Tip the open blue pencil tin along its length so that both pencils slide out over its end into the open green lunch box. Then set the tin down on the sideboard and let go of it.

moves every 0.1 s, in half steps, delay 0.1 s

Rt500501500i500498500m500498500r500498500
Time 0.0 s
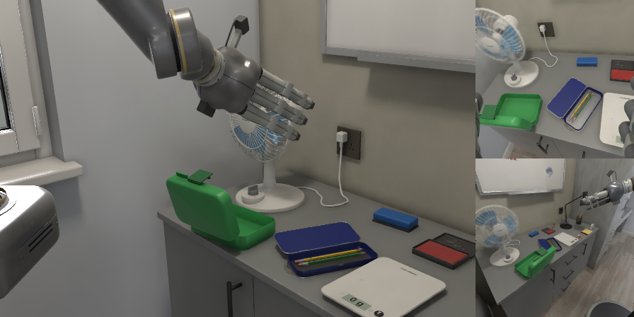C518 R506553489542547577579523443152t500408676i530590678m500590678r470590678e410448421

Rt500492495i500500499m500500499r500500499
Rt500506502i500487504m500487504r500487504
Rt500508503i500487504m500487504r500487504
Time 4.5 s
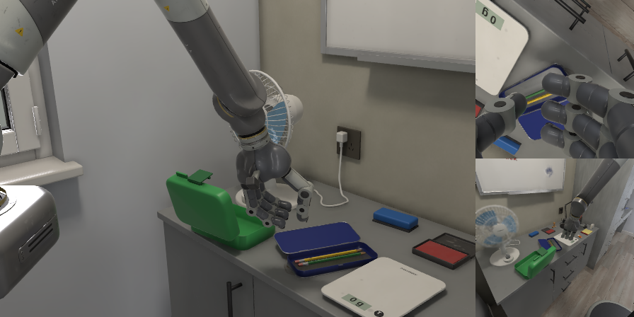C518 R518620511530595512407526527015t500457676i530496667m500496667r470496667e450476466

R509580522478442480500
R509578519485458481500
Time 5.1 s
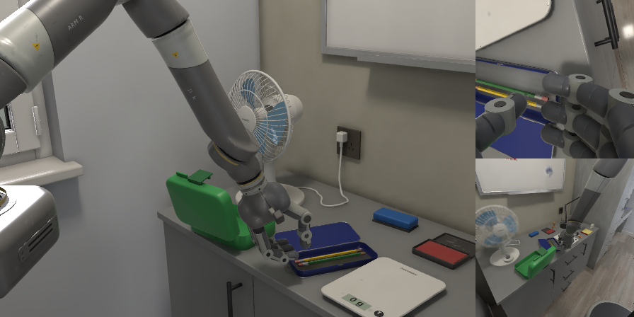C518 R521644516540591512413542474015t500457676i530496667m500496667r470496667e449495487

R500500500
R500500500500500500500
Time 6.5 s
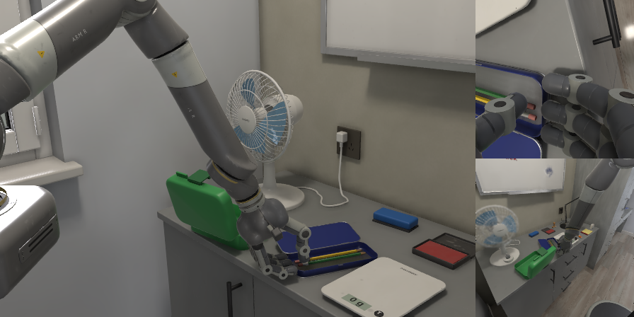C518 R521653518540591512413542474015t500457676i530496667m500496667r470496667e448504493

R500510500
R500508500
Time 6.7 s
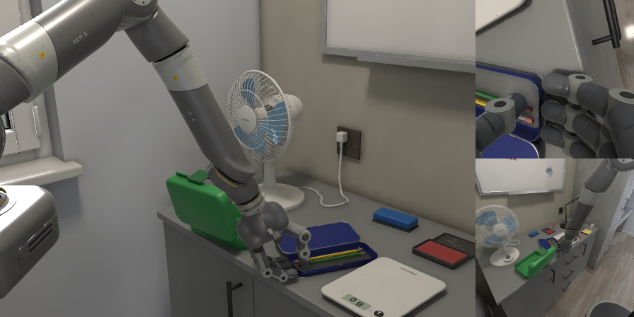C518 R521655518540591512413542474015t500457676i530496667m500496667r470496667e448505494

R500506500
R500504500
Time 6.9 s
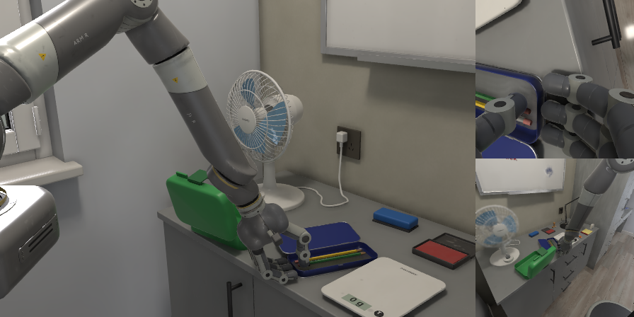C518 R521656518540591512413542474015t500457676i530496667m500496667r470496667e448506495

hold
hold
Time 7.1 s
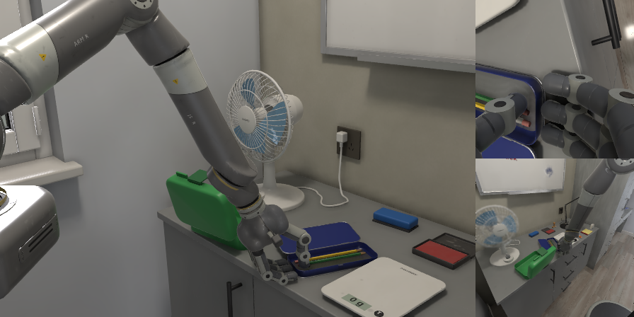C518 R521656518540591512413542474015t500457676i530496667m500496667r470496667e448507495

Rt500513500i500496496m500497496r500497496
hold
Rt500519497m500497497r500497497
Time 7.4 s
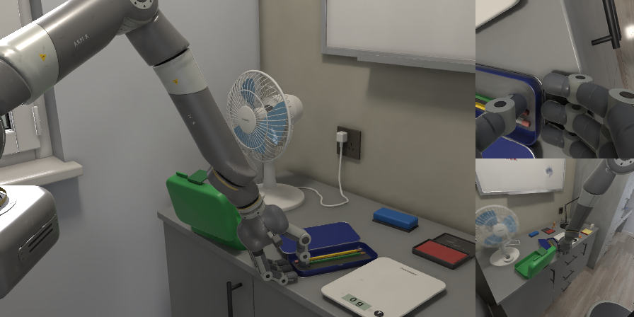C518 R521656518540591512413542474014t500459676i530496666m500495667r470496667e448507495

Rt500519495
Rt500519494
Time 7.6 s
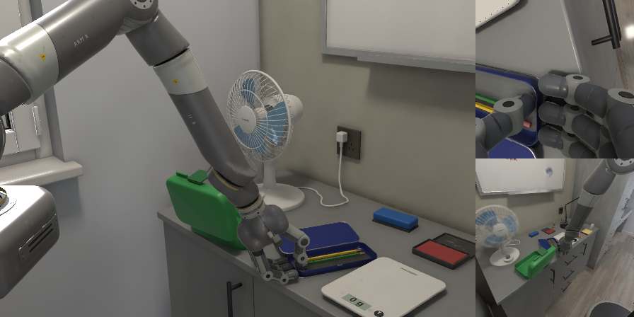C518 R521656518540591512413542474002t500468676i530493664m500493664r470493664e448507495

Rt500519493i500499500
Rt500520492m500498499r500498499
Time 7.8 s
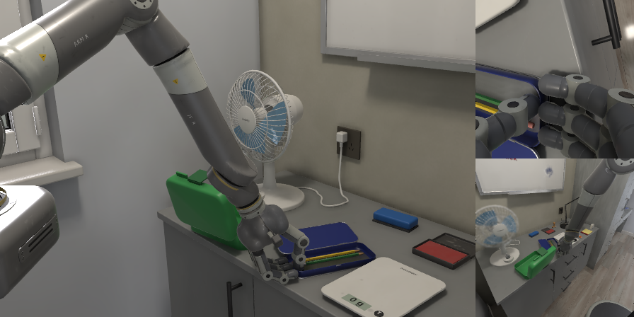C518 R521656518541591512413542474000t500473675i530493664m500494664r470493664e448507495

Ri500497499m500497498r500497498
Ri500495498m500495497r500495497
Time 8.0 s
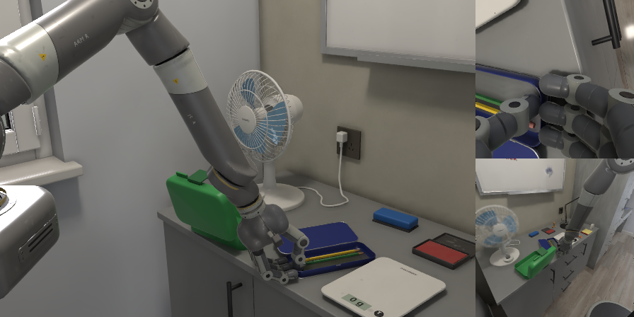C518 R521656518540591512413542474000t500474675i530494664m500494664r470494664e448506495

Ri500494498m500494497r500494497
Ri500493498m500492496r500492496
hold
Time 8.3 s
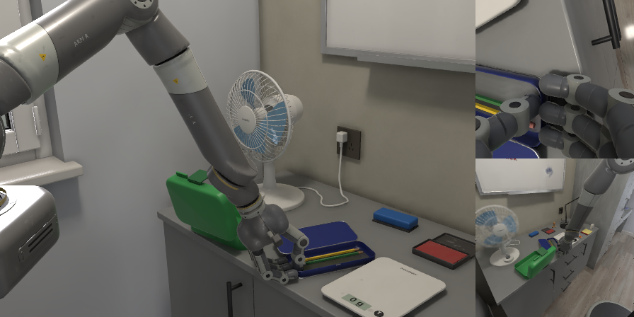C518 R521656518540591512413542474000t500474675i530494664m500494664r470494664e448506495

R500500500
R500488503
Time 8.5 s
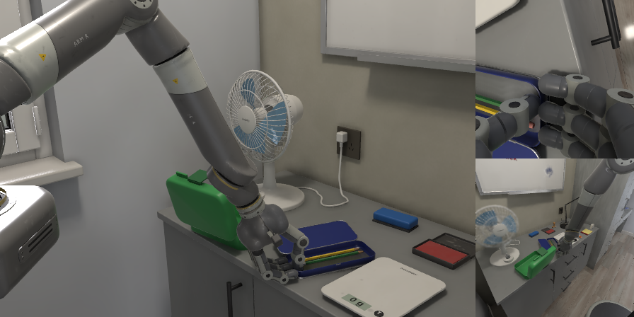C518 R521656518540591512413542474000t500473675i530493664m500493664r470493664e448506495

R499474504500502500500
R495454512499502499500
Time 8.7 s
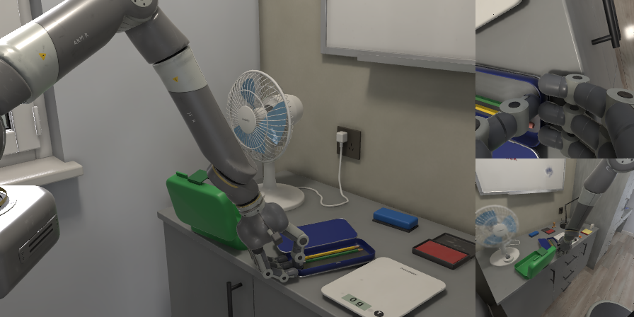C518 R521654518540591512413542474000t500473675i530493665m500493665r470493664e448506494

R492438520497504497500
R489422533493506496500
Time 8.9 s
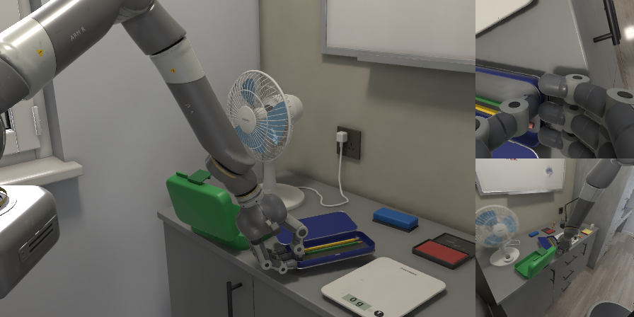C518 R520649520541591511413542474000t500473675i530493665m500493665r470493664e447502493

R486412542490506496500e457450491
R485406549489508498500e460456490
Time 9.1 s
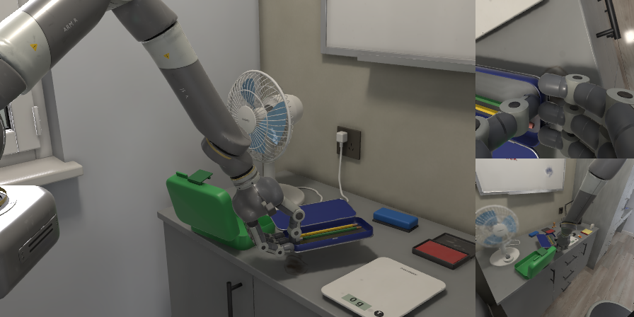C518 R519640524542590507413543475000t500473675i530493665m500493665r470493664e443496492

R485406549486510501500e466464490
R487408550485510502500
